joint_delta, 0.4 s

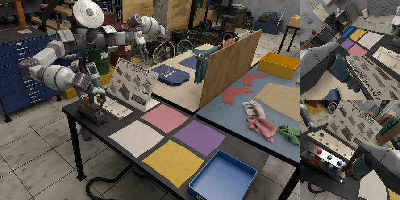R joints 125 43 -83 74 123 -86 -75, 814 -209 135, 0 0 -100, -29 96 0, 15, tips 24 33 153, 23 83 155, 9 56 88. L joints 138 57 -68 125 79 -98 64, 637 193 344, 0 0 -100, -100 0 0, 119, tips 22 14 152, 30 -130 154, 6 -130 154. Torso joints 287. Base. Camera 1962 -605 941, -69 48 -53, 54 84 5

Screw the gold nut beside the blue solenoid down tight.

R500500500500500500500486t479510500i519491500m500500500 B500500500
